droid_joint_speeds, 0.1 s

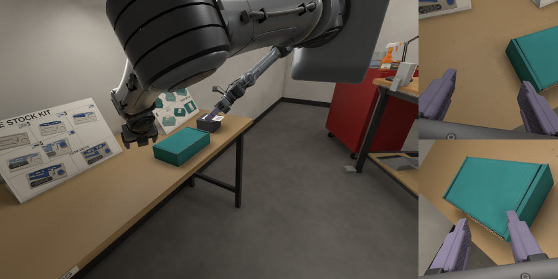R joints 69 47 -111 107 -1 -7 -82, 487 -38 138, 39 74 -55, 63 -65 -44, 48. L joints 72 83 -99 111 -20 -5 -102, 511 363 186, 61 -37 -70, -52 -86 0, 80. Torso joints 495. Base. Camera -49 747 509, 50 -73 -46, -84 -55 -4

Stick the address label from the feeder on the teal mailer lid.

[-0.30, 0.23, 0.09, 0.14, 0.39, -0.18, 0.26, 0.49, 0.00, 0.02, 0.00, 0.03, 0.00, -0.01, 0.00, 0.15, 0.000, 0.000, 0.000, 0.00]
